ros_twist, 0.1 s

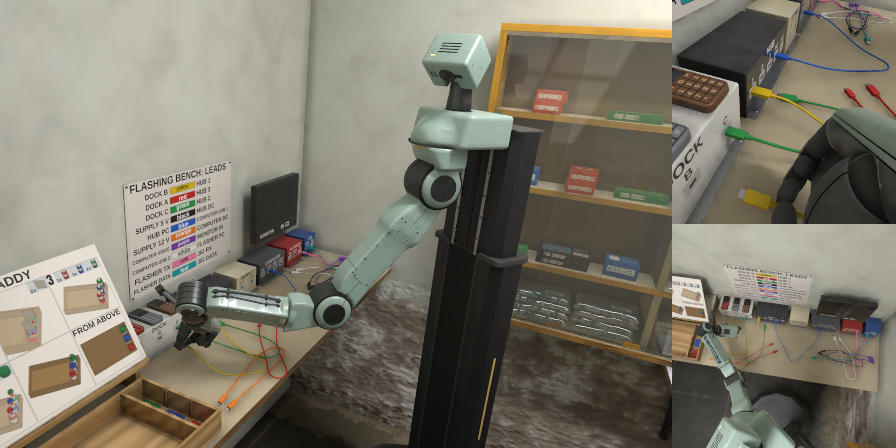R 640 -268 40, 34 -27 -90, -83 -54 -15, 0, tips 22 45 129, 25 62 131, 8 54 77, -14 51 69. Base. Camera 895 952 817, -47 -82 -31, -88 47 7

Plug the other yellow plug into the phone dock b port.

twist: {linear: {x: 0.000, y: 0.000, z: 0.000}, angular: {x: 0.00, y: 0.00, z: 0.00}}
gripper: {position: 0.000}
thumb: {thumb_x: 0.000, thumb_y: -0.010, thumb_z: 0.005}
index: {index_x: -0.005, index_y: 0.011, index_z: 0.010}
middle: {middle_x: 0.000, middle_y: 0.000, middle_z: 0.000}
ring: {ring_x: 0.000, ring_y: 0.000, ring_z: 0.000}
cmd_vel: {linear: {x: 0.000, y: 0.000}, angular: {z: 0.00}}
